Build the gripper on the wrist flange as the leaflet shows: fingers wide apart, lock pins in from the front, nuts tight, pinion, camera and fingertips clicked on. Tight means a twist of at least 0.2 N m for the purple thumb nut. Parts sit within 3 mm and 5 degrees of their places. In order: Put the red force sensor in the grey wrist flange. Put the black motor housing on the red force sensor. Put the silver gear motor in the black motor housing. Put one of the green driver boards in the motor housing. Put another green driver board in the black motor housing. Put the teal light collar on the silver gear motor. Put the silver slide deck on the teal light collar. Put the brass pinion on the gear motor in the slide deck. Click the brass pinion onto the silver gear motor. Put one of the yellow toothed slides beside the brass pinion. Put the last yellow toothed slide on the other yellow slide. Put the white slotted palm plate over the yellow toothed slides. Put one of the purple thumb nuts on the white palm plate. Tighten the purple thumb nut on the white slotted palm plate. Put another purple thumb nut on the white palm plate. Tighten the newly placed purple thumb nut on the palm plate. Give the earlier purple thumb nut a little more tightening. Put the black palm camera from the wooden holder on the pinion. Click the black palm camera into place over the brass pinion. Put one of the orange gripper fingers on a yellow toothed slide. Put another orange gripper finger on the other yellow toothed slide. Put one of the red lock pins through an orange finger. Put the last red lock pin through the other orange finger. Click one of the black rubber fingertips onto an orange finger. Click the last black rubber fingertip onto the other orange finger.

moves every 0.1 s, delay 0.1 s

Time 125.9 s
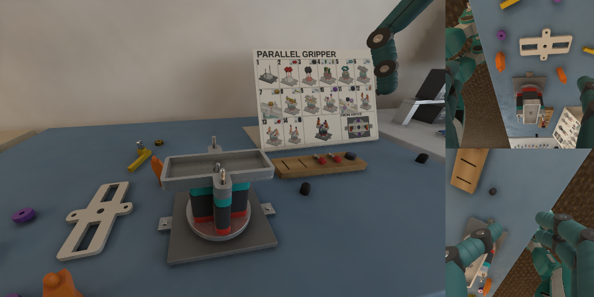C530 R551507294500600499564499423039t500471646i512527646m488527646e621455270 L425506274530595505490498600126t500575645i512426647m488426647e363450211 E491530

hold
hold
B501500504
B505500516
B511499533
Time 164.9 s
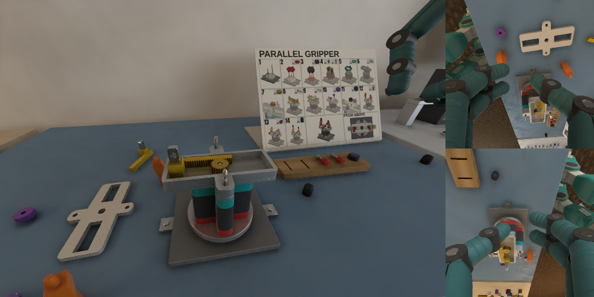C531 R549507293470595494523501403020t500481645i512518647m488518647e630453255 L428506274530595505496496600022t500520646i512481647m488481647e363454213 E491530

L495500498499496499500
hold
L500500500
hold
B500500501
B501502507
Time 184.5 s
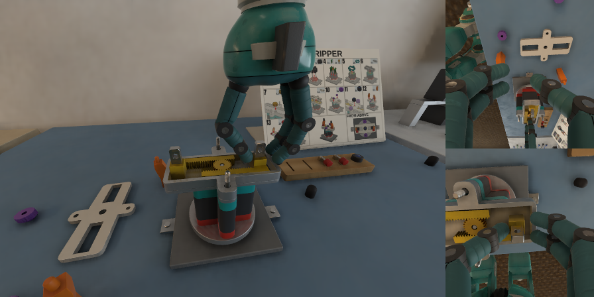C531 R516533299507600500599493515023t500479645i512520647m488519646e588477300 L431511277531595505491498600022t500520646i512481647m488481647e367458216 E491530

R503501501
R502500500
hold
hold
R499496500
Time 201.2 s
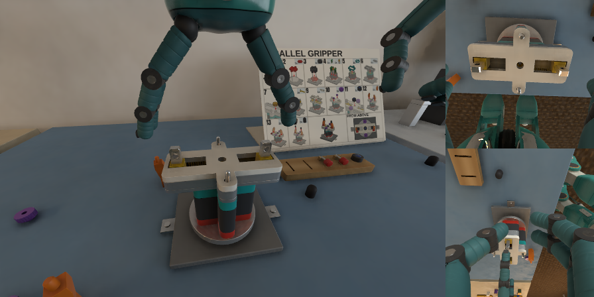C531 R554511299469595494523501403024t500479645i512520647m488520647e634457260 L502521297501600500599499514126t500580643i512421644m488421644e429473283 E491530

hold
hold
hold
L490496495500498500500t500492500i500509500m500509500
L479492490500496499500t500488500i500512500m500512500
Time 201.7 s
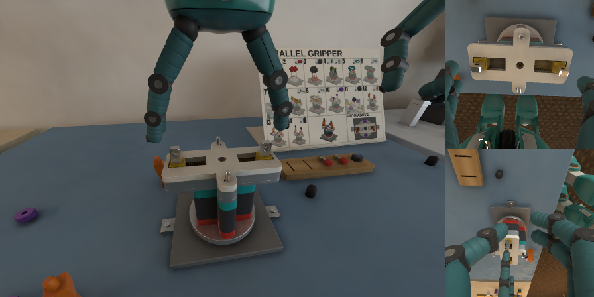C531 R554511299469595494523501403024t500479645i512520647m488520647e634457260 L501521296501600500599499515126t500573646i512428647m488428647e428473283 E491530

L468489485500493499500t500489500i500511500m500511500
L461489482500491500500t500491500i500510500m500510500
L458491480500491501500t500493500i500511500m500511500
L457493480499491500500t500494500i500511500m500511500
L456497479499491500500t500494500i500510500m500511500
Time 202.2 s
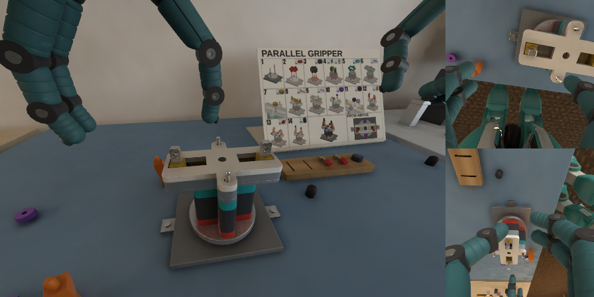C531 R554511299469595494523501403024t500479645i512520647m488520647e634457260 L480516287502600501595498530093t500557646i512447647m488447647e407471275 E491530

L456501479499491501500t500494500i500511500m500511500
L458508480499491501500t500493500i500511500m500511500
L461516481499492500500t500492500i500511500m500511500
L464525484500492500500t500491500i500511500m500511500
L468532485500491500500t500491500i500512500m500511500
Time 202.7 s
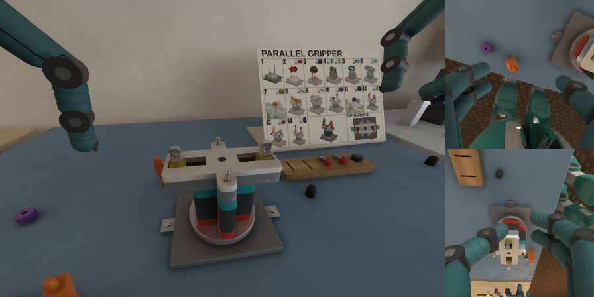C531 R554511299469595494523501403024t500479645i512520647m488520647e634457260 L458522276501600501589498545067t500547646i512462647m488463647e385473257 E491530

L473537487499491500500t500491500i500505500m500505500
L476539489499491501500t500490500i500505500m500505500
L480538491500492501500t500489500
L483535492500493500500t500498499i500505499m500505499
L488527494500494500500t500497500i500501500m500501500
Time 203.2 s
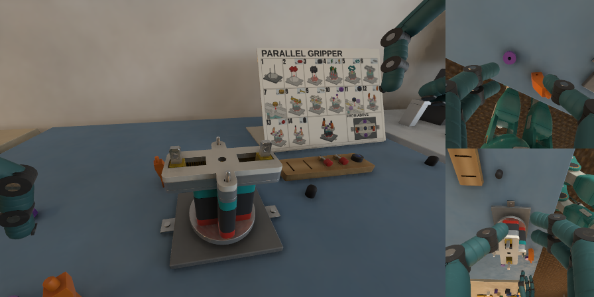C531 R554511299469595494523501403024t500479645i512520647m488520647e634457260 L445542270501600500581499559045t500533646i512471647m488471647e376482242 E491530

L491519496501496500500t500497499i500502499m500502499e495503489
L496510498501498500500t500493499i500503499m500503499
Lt500499500i500500499m500500499
Lt500499500i500498500m500498500
Lm500498501
L500501500
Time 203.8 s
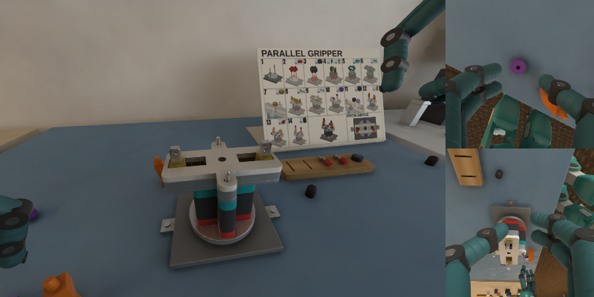C531 R554511299469595494523501403024t500479645i512520647m488520647e634457260 L443548269501600501578499562041t500530645i512472646m488471646e374483239 E491530

L501507499
L502515498
L502520497
L502522497
L501520498
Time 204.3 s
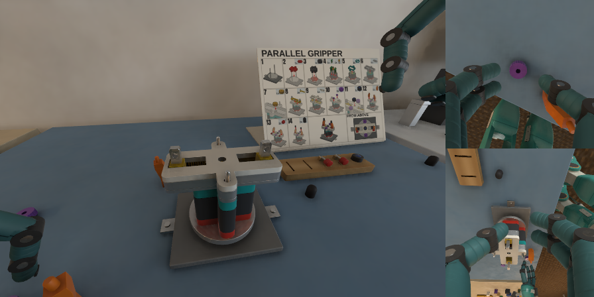C531 R554511299469595494523501403024t500479645i512520647m488520647e634457260 L444554268501600500579499562041t500530645i512471646m488471647e375486239 E491530

L500517499
L501512500
L501509500
hold
hold
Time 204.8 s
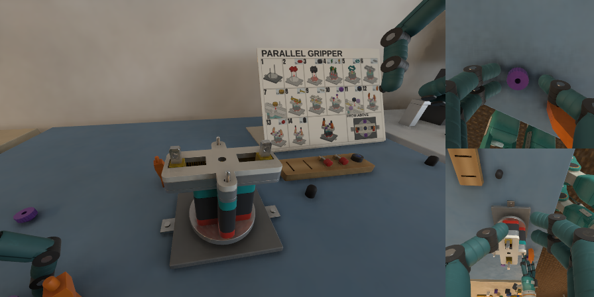C531 R554511299469595494523501403024t500479645i512520647m488520647e634457260 L444562268501600500578499562041t500530645i512471646m488471647e376492239 E491530

hold
Lt500493501i500507501m500509500
Lt500489501i500511501m500512500
Lt500489500i500512500m500513500
Lt500489500i500512500m500508500
Lt500495499i500504499m500504499
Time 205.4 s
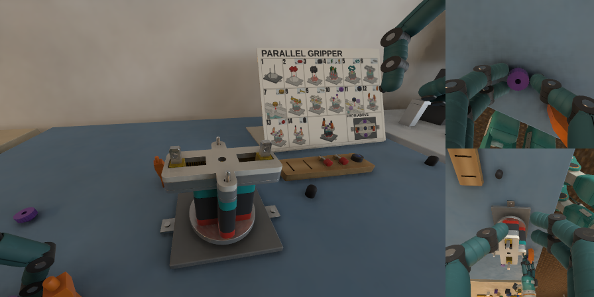C531 R554511299469595494523501403024t500479645i512520647m488520647e634457260 L444562268501600501578499562018t500518646i512483647m488483647e376492239 E491530

Lt500490496i500507497m500508497
Lt500485493i500511495m500512495
Lt500485493i500512495m500513495
Lt500485494i500512496m500514495
hold
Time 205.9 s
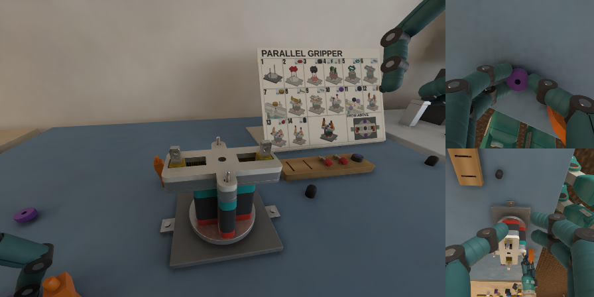C531 R554511299469595494523501403024t500479645i512520647m488520647e634457260 L444562268501600501578499562015t500516645i512484646m488484646e376492239 E491530

L500499500
L500497500m500513495
L500494500
L500491500
L500488500
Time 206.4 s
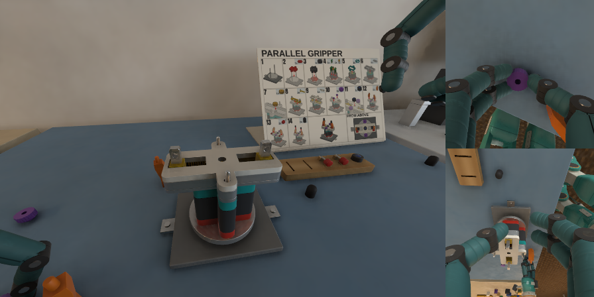C531 R554511299469595494523501403024t500479645i512520647m488520647e634457260 L444559268501600501578499562015t500516645i512484646m488485646e375490239 E491530

L500485500499500500500
L500485501
L500489500
L500495500
hold
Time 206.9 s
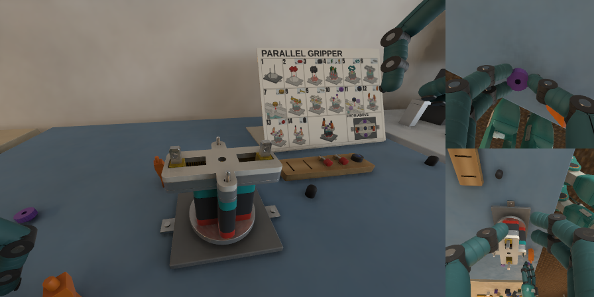C531 R554511299469595494523501403024t500479645i512520647m488520647e634457260 L444553268501600500578499562015t500516645i512484646m488485646e375487240 E491530

hold
hold
L506489502500502500500
L512477503500505500500
L518466506500508501500
L524460508500509501500e517484530
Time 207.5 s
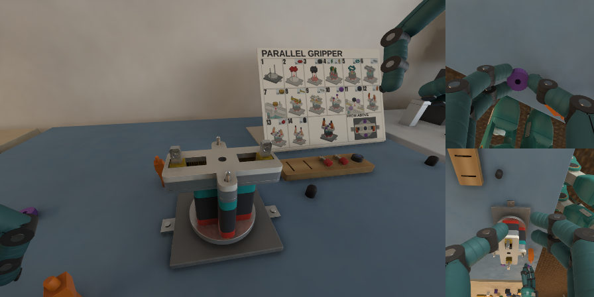C531 R554511299469595494523501403024t500479645i512520647m488520647e634457260 L448546269501600500581499558015t500516645i512484646m488485646e378484245 E491530

L530460509500510500500e523483535
L534464510500510500500
L539471512499510500500
L543476514500510500500
L546485515500510500500
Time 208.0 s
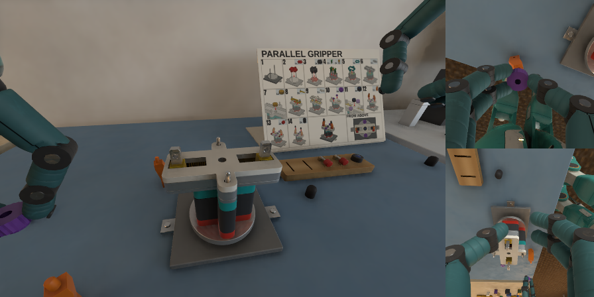C531 R554511299470595494523501403024t500479645i512520647m488520647e634457260 L466527275500600500591500541015t500516645i512484646m488485646e395478266 E491530

L548491515500510501500
L549496515500510500500
L549499515500510500500
L545500514500509500500
L540500513500508500500
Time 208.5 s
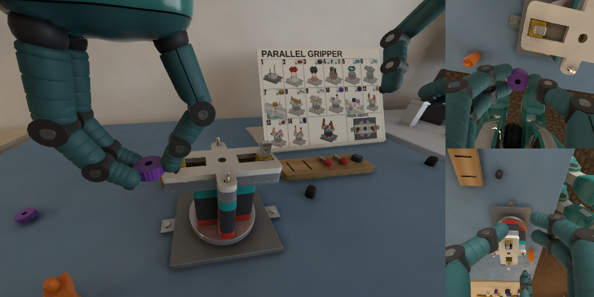C531 R554511299470595494523501403024t500479645i512520647m488520647e634457260 L492524283499600499597501524015t500516645i512484646m488485646e421477281 E491530

L531500510501507499500
L522500507501505499500
L511500503
hold
hold
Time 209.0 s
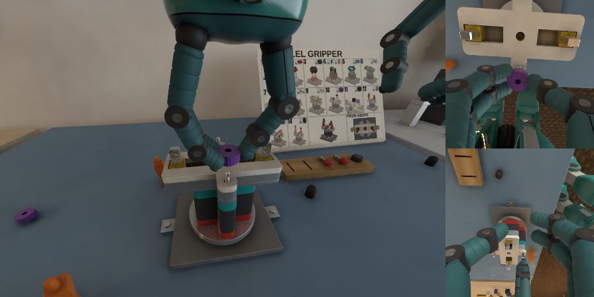C531 R554511299469595494523501403024t500479645i512520647m488520647e634457260 L504524287499600500599501515015t500516645i512484646m488485646e431476283 E491530

hold
hold
L500504500
L500507500
L500508500500500501500
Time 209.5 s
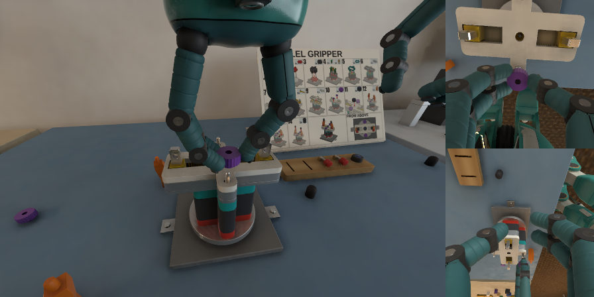C531 R554511299469595494523501403024t500479645i512520647m488520647e634457260 L504526287499600500599501515015t500516645i512484646m488485646e431477283 E491530

L500507500
L500506500
L500504500
hold
hold
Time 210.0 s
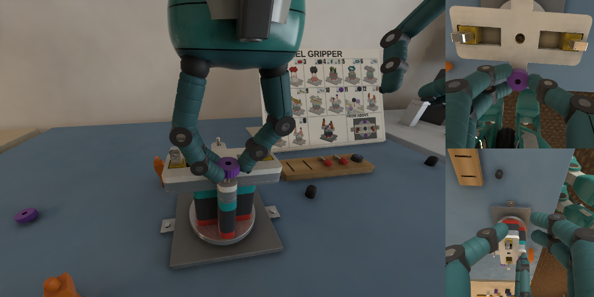C531 R554511299469595494523501403024t500479645i512520647m488520647e634457260 L504528287499600500599501515015t500516645i512484646m488485646e431478283 E491530

hold
L500503500
L499506500
hold
hold
L500500500
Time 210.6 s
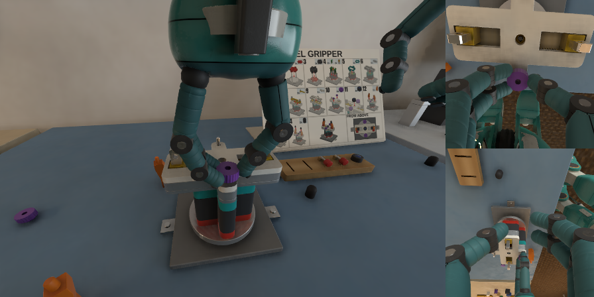C531 R554511299469595494523501403024t500479645i512520647m488520647e634457260 L504530287499600500599501515015t500516645i512484646m488485646e431479283 E491530

hold
L500500500500502500500t500482492i500514494m500515494
L500500500500508499500t500478490i500517493m500518493
L500499500500516498500t500478489m500518492
L500499500500530498500t500478489i500518493
L500499499500544499500
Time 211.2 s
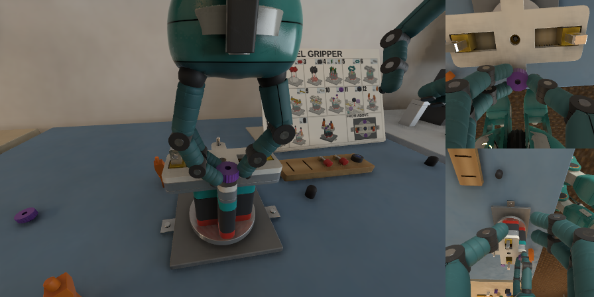C531 R554511299469595494523501403024t500479645i512520647m488520647e634457260 L504530287501600500599499489014t500516645i512484646m488485646e430479283 E491530

L500499499500550500500
L500500499500551500500
L499500499500552500500
L499499499500552500500
L499500499500551500500
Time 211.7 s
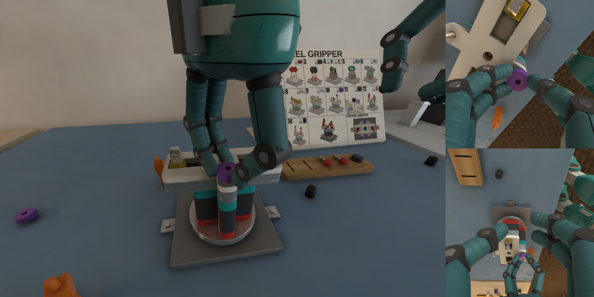C531 R554511299469595494523501403024t500479645i512520647m488520647e634457260 L504530286501600500548499412014t500516645i512484646m488485646e429477283 E491530

L499500500500551500500
L499499500500552500500
L499500500500552500500
L499500500500552500500
L499499500500551500500
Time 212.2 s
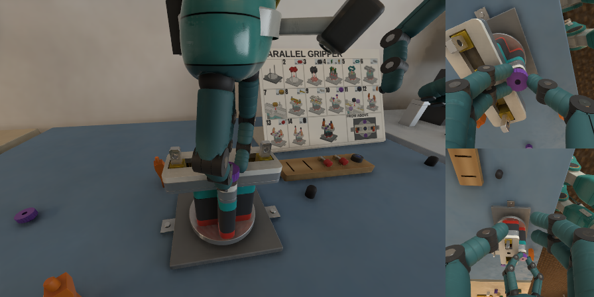C531 R554511299469595494523501403024t500479645i512520647m488520647e634457260 L503530286501600500455500411014t500516645i512485646m488485646e429476283 E491530

L499500501500551500500
L499500501501550500500t500483493i500513495m500514495
L499500501501543500500t500494498i500505499m500505499
L499500501500533501500t500501500i500499500m500499500
L500500501500519501500t500502500i500498500m500498500
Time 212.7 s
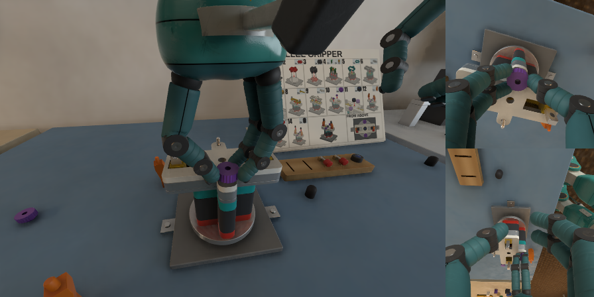C531 R554511299469595494523501403024t500479645i512520647m488520647e634457260 L503530287501600500404501473016t500517645i512483647m488484647e428475283 E491530

L500500500t500503499i500497499m500497499
Lt500504500i500497500m500496500
Lt500505500i500495500m500494500
hold
L500500500500499500500i500498500m500497500
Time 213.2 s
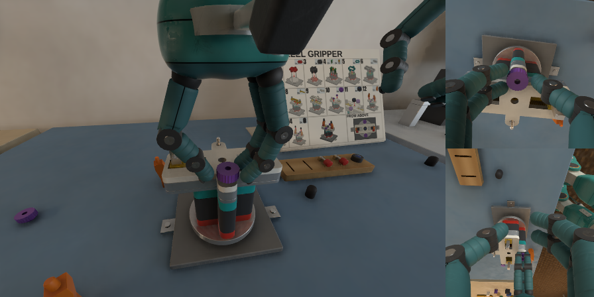C531 R554511299469595494523501403024t500479645i512520647m488520647e634457260 L503530287501600500402501479028t500523645i512478647m488478647e428474283 E491530

L500500500500493500500m500499500
L500500500500483500500
L500500499500467500500
L501500499500454499500
L501500499500448499500
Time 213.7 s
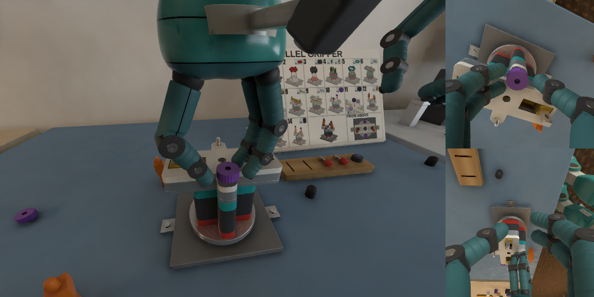C531 R554511299469595494523501403024t500479645i512520647m488520647e634457260 L503530287501600500416501445029t500524645i512477647m488477647e428475283 E491530

L501500499499447500500
L501500499499446500500
L501500500500446500500
L501500500500446500500
L501500500500447499500
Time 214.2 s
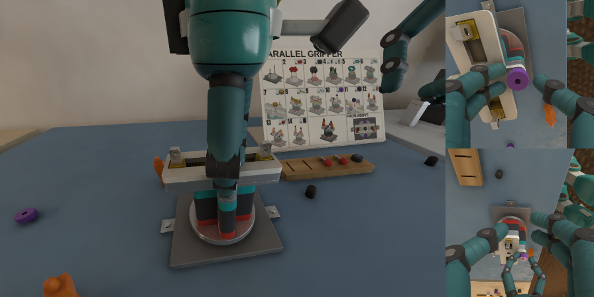C531 R554511299469595494523501403024t500479645i512520647m488520647e634457260 L504530286501600500512500401029t500524645i512477647m488477647e429476283 E491530

L501500500500447499500
L501500501500447500500
L501500501500446500500e503506500
L501500501500446500500
L501500501500446500500
